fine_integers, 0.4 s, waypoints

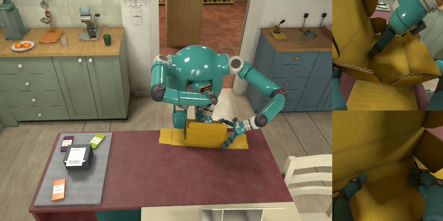R 488 -35 22, 48 -28 -83, -42 -91 6, 90, tips 0 -54 146, 12 53 147, -12 53 147. L 471 81 47, -11 -86 -50, -99 9 5, 126, tips 0 100 128, 12 -100 131, -12 -96 133. Base. Camera 1515 -277 1113, -76 4 -64, 5 100 0
48831,-3546,2200,27832,-5901,8233,9040,0,-5426,14554,1151,5309,14655,-1152,5340,14661,47087,8082,4674,15104,-16070,8159,12610,0,9997,12777,1152,-9966,13065,-1151,-9633,13320,0,0,0

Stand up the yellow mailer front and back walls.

48957,-3652,747,27984,-5902,8104,7433,0,-4847,14643,1151,5293,14661,-1152,2891,14611,47441,7806,4708,15149,-16058,8077,12610,0,7424,14568,1151,-7272,14739,-1151,-7304,14673,-2,-5,-2
